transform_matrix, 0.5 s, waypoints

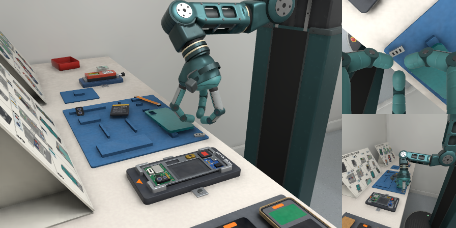R 304 6 44, 0 0 -100, 7 -100 0, 18, tips 0 -18 136, 15 9 137, -15 9 136. Base. Camera 807 496 369, -59 -70 -40, -76 65 0
matrix: 0.998 0.065 0.002 0.304 0.065 -0.998 -0.004 0.006 0.002 0.004 -1.000 0.044; gripper: 0.018; thumb: 0.000 -0.018 0.136; index: 0.015 0.009 0.137; middle: -0.015 0.009 0.136
base: 0.000 0.000 0.000

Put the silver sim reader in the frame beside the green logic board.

matrix: 0.998 0.066 -0.003 0.304 0.066 -0.998 -0.005 0.005 -0.003 0.005 -1.000 0.004; gripper: 0.019; thumb: 0.000 -0.017 0.136; index: 0.015 0.009 0.136; middle: -0.016 0.009 0.136
